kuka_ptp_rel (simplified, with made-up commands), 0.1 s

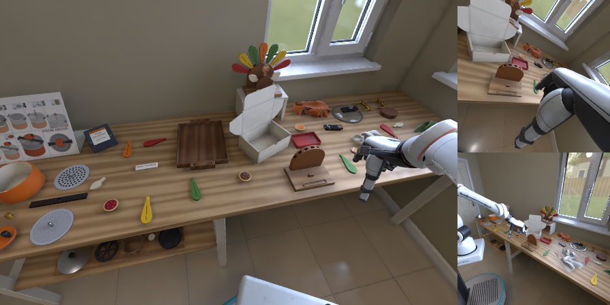R joints 21 -10 127 16 36 -49, 528 -109 1067, 0 0 -100, 100 0 0, 97, tips 21 -16 175, 22 143 178, 8 61 108, -15 57 95, -30 54 88. Torso joints 532. Base. Camera 18 178 1600, 66 19 -72, 28 -96 0

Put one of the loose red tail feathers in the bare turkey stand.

GRIP(84.8)
SET_thumb({thumb_x 0.0, thumb_y 5.0, thumb_z 0.0})
SET_index({index_x 0.8, index_y -5.9, index_z 0.0})
